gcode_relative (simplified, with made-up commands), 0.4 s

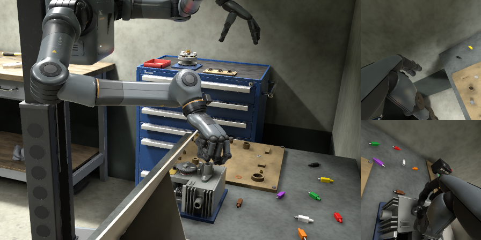R 537 -478 91, -3 -12 -99, 74 -67 6, 2, tips 17 32 108, 25 57 110, 6 45 64, -14 42 57. L 606 -12 362, 0 0 -100, -100 0 0, 96, tips 17 13 122, 29 -106 123, 6 -107 125, -18 -107 121. Base. Camera 523 -1417 522, -7 95 -32, 99 9 4

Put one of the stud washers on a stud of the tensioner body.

T1 G91 G1 X-1.0 Y0.7 Z-2.7 A0.0 B0.0 C0.0 S0.0
